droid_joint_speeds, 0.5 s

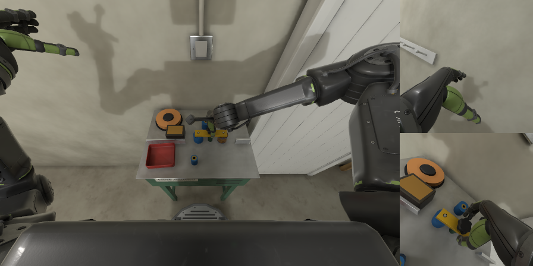R joints 103 24 -120 118 -131 66 -76, 454 -51 88, -1 0 -100, 100 8 -1, 50, tips 15 14 124, 24 79 125, 6 79 125, -10 40 64, -22 40 56. L joints 29 46 18 140 30 -81 85, 461 346 443, 88 -38 -30, -48 -77 -43, 96, tips 15 12 123, 21 -106 124, 4 -106 125, -13 -107 122, -28 -104 102. Torso joints 463. Base. Head 0 54. Camera 95 1 561, 58 0 -81, 0 -100 0

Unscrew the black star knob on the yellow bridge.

[-0.22, -0.56, 0.26, -0.72, 0.87, 1.07, 1.44, 0.50, 0.000, 0.002, 0.000, 0.000, 0.000, 0.000, 0.000, 0.000, 0.000, 0.000, 0.000, 0.002, 0.001, 0.000, 0.004, -0.02, -0.01, 0.00, 0.01, -0.01, 0.01, 0.00, 0.00, 0.000, 0.000, 0.000, 0.000, 0.000, 0.000, 0.000, 0.000, 0.000, 0.000, 0.000, 0.000, 0.000, 0.000, 0.000, 0.005, 0.000, 0.000, 0.000, 0.00, 0.00]
